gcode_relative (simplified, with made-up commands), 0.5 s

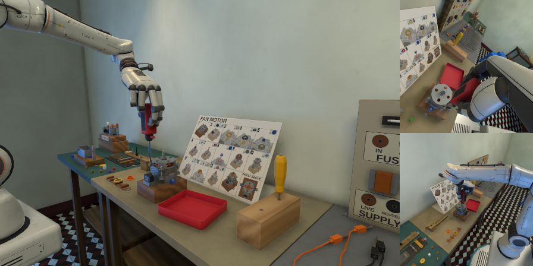R 502 -119 268, -2 -2 -100, -21 -98 2, 35, tips 22 38 176, 34 94 178, 9 94 178, -15 61 80, -31 60 73. Base. Camera -80 -742 366, 81 56 -17, 57 -82 -1

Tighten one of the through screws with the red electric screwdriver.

G91 G1 X0.0 Y0.0 Z0.0 A0.0 B0.0 C0.0 S20.3
